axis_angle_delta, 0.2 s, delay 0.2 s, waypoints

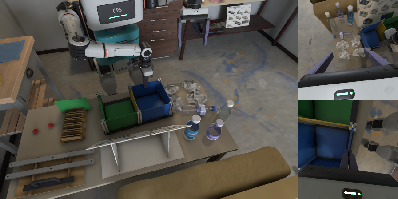R 398 48 867, 0 -1 -100, -99 10 0, 3. L 429 311 1109, 42 -12 -90, -29 -96 0, 128. Base. Camera 1044 -224 1616, -56 26 -79, 41 91 1

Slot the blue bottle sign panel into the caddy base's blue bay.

right position: 0.0 0.0 -0.1; rotation: -0.07 -0.14 -0.99 0.4; gripper: 2.4
left position: 0.0 0.0 0.0; rotation: -0.34 0.56 0.76 0.3
base: 0.0 0.0 0.0
